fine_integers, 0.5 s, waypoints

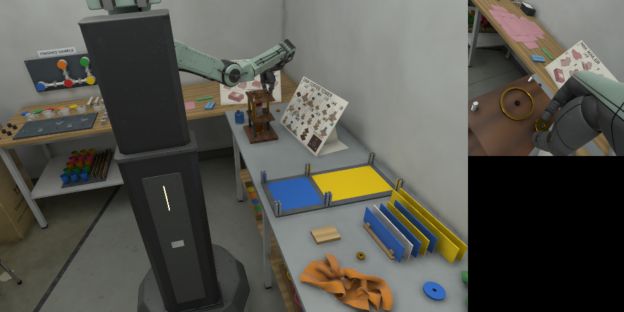R 485 -561 264, 0 0 -100, 94 34 0, 12, tips 21 34 149, 21 75 150, 8 54 84, -13 50 74. Base. Camera -1051 -116 885, 83 -13 -54, -19 -98 -7
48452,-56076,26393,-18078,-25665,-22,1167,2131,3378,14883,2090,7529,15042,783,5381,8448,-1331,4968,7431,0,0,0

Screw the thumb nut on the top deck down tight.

48427,-56098,26414,-18087,-25657,-15,1222,322,3549,14886,3704,7424,15036,782,5376,8367,-1333,4966,7442,-16,0,0
